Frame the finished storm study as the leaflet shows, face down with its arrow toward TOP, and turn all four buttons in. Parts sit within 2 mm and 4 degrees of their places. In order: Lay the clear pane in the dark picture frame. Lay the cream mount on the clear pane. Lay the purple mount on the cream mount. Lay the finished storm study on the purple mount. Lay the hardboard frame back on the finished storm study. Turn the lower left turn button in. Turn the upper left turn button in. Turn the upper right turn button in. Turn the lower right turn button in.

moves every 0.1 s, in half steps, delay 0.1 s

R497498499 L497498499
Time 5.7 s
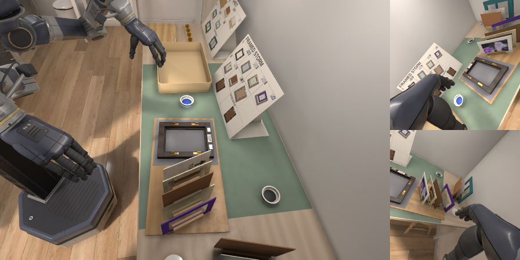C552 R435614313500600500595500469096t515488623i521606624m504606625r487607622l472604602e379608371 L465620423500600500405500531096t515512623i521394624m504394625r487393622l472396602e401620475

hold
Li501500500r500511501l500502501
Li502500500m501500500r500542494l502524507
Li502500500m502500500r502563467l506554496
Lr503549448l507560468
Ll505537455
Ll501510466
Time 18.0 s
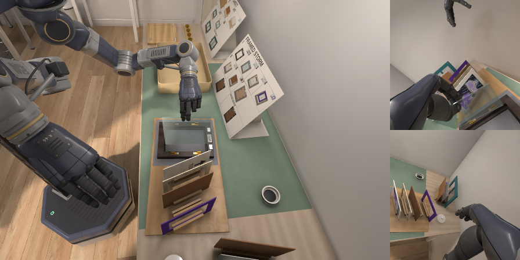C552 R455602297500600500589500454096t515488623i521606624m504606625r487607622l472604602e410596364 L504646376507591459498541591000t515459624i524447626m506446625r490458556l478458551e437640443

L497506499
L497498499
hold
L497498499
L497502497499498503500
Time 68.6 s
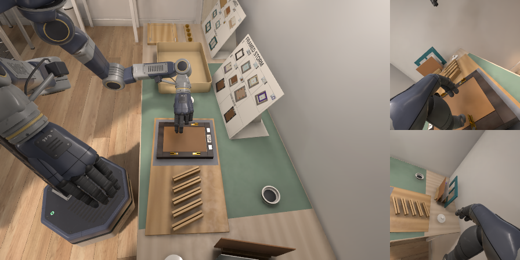C552 R455602297500600500589500454096t515488623i521606624m504606625r487607622l472604602e410596364 L499673388501595469496531595046t515483625i523423625m507422625r490460566l478461559e428649434

L576498528
L560500522
L533508512
R495498498 L511514504
L502512490
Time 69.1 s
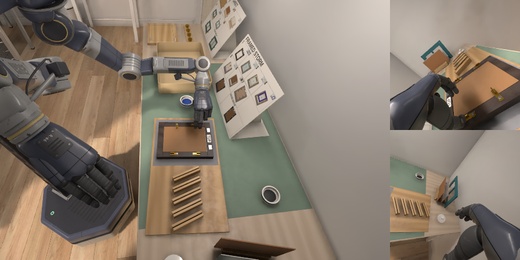C552 R455602297500600500589500454096t515488623i521606624m504606625r487607622l472604602e410596364 L518675395500595469496531595047t515484625i523423625m507422625r490460566l478461559e444638436

L501506478
L496502471
L491500469
L483498472e488510499
L480498480t501498500
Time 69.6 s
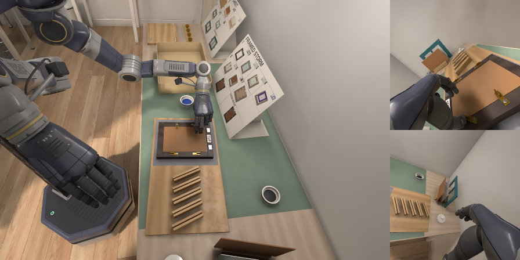C552 R455602297500600500589500454096t515488623i521606624m504606625r487607622l472604602e410596364 L518677390501595469496531595048t515485625i523423625m507422625r490460566l478461559e444639434

L487498490
L494498496
hold
hold
L494498501
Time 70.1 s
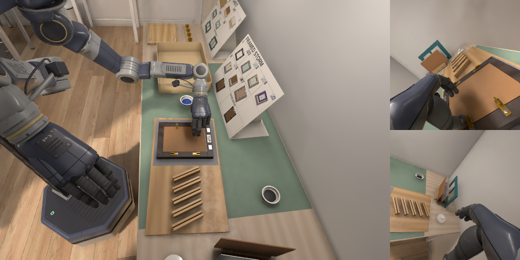C552 R455602297500600500589500454096t515488623i521606624m504606625r487607622l472604602e410596364 L516677387501595469496531595046t515484625i523423625m507422625r490460566l478461559e442641434

L493496499
L497488493
L504478485
L506480469
L504490450
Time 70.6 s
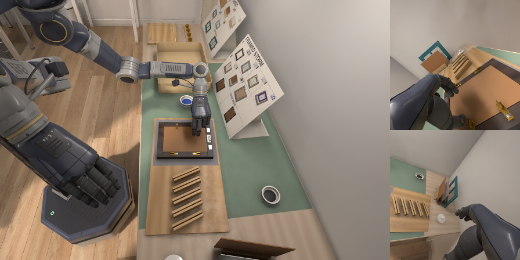C552 R455602297500600500589500454096t515488623i521606624m504606625r487607622l472604602e410596364 L516674385501595469496531595046t515484625i523423625m507422625r490460566l478461559e443641434

L505498426t500501500
L507498405
L506498399
L505498402499498498500
L506498419
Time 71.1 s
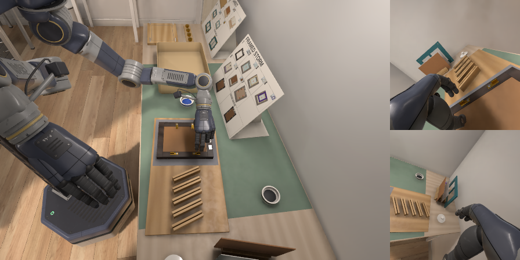C552 R455602297500600500589500454096t515488623i521606624m504606625r487607622l472604602e410596364 L518674364500595469496531595047t515484625i523423625m507422625r490460566l478461559e448640426

L504502439
L501512467e510492487
L499518492
L499510513
L498502525
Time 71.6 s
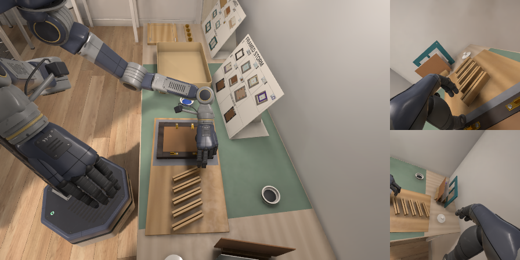C552 R455602297500600500589500454096t515488623i521606624m504606625r487607622l472604602e410596364 L520676351501595469496531595047t515484625i523423625m507422625r490460566l478461559e451638420

L492498532
L486500532
L480498524
L479496516
L483486505
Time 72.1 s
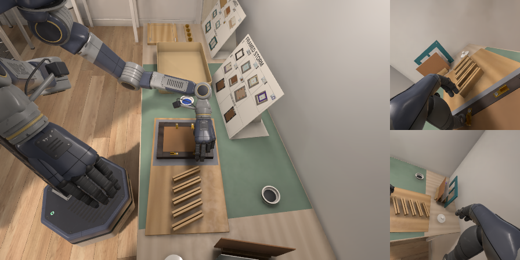C552 R455602297500600500589500454096t515488623i521606624m504606625r487607622l472604602e410596364 L518677358502595469495531595046t515483624i523423625m507422625r490460566l478461559e447641423

L482478495
L470482487
L450492480
L426498471
L410498465
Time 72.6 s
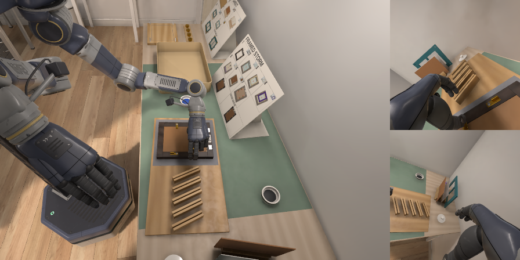C552 R455602297500600500589500454096t515488623i521606624m504606625r487607622l472604602e410596364 L510673356501595469495531595047t515484625i523423625m507422625r490460566l478461559e441645425

L419500470
L439502476
L465512485e478510501
L485518496
L492514512
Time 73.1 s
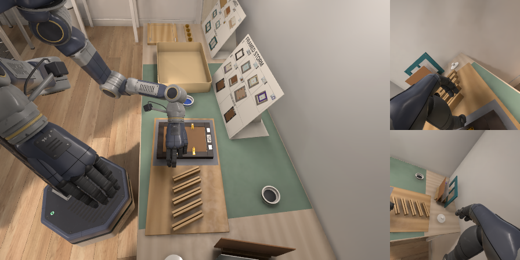C552 R455602297500600500589500454096t515488623i521606624m504606625r487607622l472604602e410596364 L492675349502595469495531595047t515484625i523423625m507422625r490460566l478461559e427652423

L494504527
L499498533
L506498533
L513500525
L516498517t499501500
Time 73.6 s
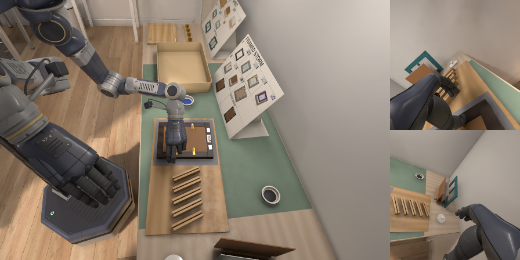C552 R455602297500600500589500454096t515488623i521606624m504606625r487607622l472604602e410596364 L492677356501595469495531595046t516483624i523423625m507422625r490460566l478461559e425653424

L510498509
hold
Lt499502500
hold
L496496500t499501500
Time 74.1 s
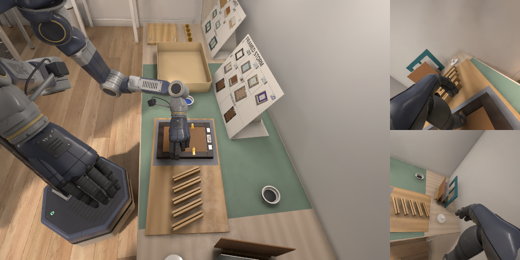C552 R455602297500600500589500454096t515488623i521606624m504606625r487607622l472604602e410596364 L495677358501595469495531595047t515484624i523423625m507422625r490460566l478461559e427652425

L493482499
L492464501
L497440512
L504424524
L512416543t500499500
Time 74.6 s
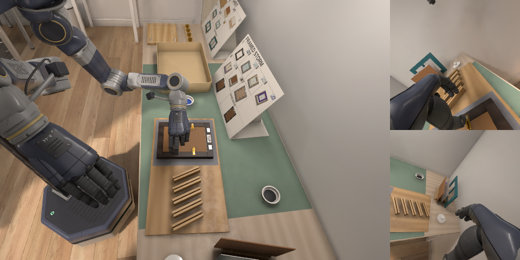C552 R455602297500600500589500454096t515488623i521606624m504606625r487607622l472604602e410596364 L494667360502595469495531595047t515485624i523423625m507422625r490460566l478461559e428652426

L517414558
L521416567e545464537
L523420573
L522424575
L522428571
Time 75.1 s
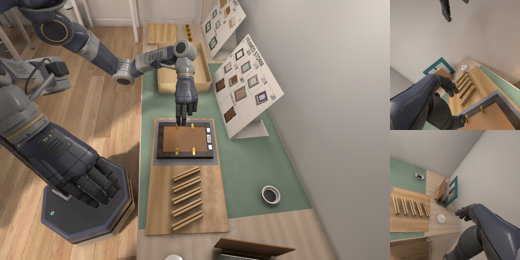C552 R455602297500600500589500454096t515488623i521606624m504606625r487607622l472604602e410596364 L500644378502595469495531595046t515484624i523423625m507422625r490460566l478461559e438644434

L519444557
L511462541502502499500
L504480520
hold
L497498499
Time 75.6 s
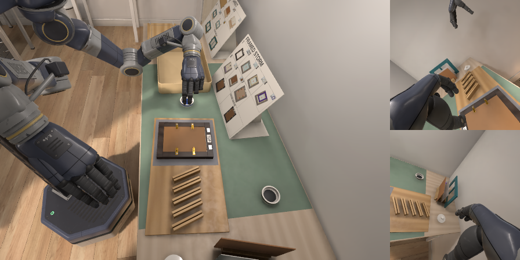C552 R455602297500600500589500454096t515488623i521606624m504606625r487607622l472604602e410596363 L504633390502595469496531595046t515484624i523423625m507422625r490460566l478461559e445636440

hold
hold
hold
hold
hold
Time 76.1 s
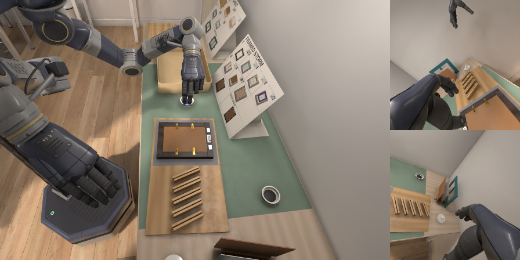C552 R455602297500600500589500454096t515488623i521606624m504606625r487607622l472604602e410596364 L504633390501595469496531595046t515484624i523423625m507422625r490460566l478461559e445636440

hold
hold
hold
hold
hold
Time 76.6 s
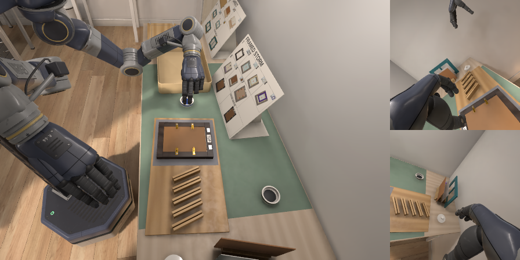C552 R455602297500600500589500454096t515488623i521606624m504606625r487607622l472604602e410596364 L504633390501595469496531595046t515484624i523423625m507422625r490460566l478461559e445636440

done
